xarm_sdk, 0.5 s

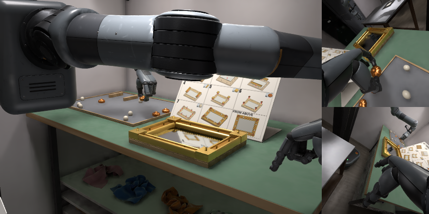R 456 -526 104, -1 1 -100, -10 100 1, 71, tips 17 -13 122, 29 105 124, 6 43 75, -13 40 67. L 550 275 88, -1 -1 -100, 4 100 -1, 17, tips 17 -23 108, 26 -68 109, 6 -45 63, -14 -42 56. Base. Camera -112 -860 393, 53 81 -25, 84 -55 1
right.set_servo_cartesian([456.1, -525.6, 103.7, 179.6, -0.8, -174.5])
right.set_gripper_position(625)
right.move_thumb(17.0, -12.8, 121.9)
right.move_index(29.0, 105.1, 123.8)
right.move_middle(5.6, 43.4, 75.1)
right.move_ring(-13.1, 39.9, 66.7)
left.set_servo_cartesian([550.2, 275.4, 88.2, -179.5, -0.4, 177.8])
left.set_gripper_position(148)
left.move_thumb(17.1, -23.2, 107.9)
left.move_index(25.8, -67.7, 109.3)
left.move_middle(5.6, -45.0, 63.1)
left.move_ring(-13.5, -42.5, 56.1)
base.move(0.0, 0.0, 0.0)

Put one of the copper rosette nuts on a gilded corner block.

right.set_servo_cartesian([456.1, -525.6, 103.6, 179.5, -0.8, -174.5])
right.set_gripper_position(619)
right.move_thumb(17.1, -12.5, 122.1)
right.move_index(28.8, 104.8, 123.8)
right.move_middle(5.6, 43.4, 75.0)
right.move_ring(-13.1, 39.9, 66.6)
left.set_servo_cartesian([581.3, 158.3, 87.1, -179.3, -0.1, 178.7])
left.set_gripper_position(12)
left.move_thumb(18.9, -31.1, 104.8)
left.move_index(24.8, -57.0, 104.9)
left.move_middle(5.6, -45.0, 63.5)
left.move_ring(-13.4, -42.3, 56.4)
base.move(0.0, 0.1, 0.0)
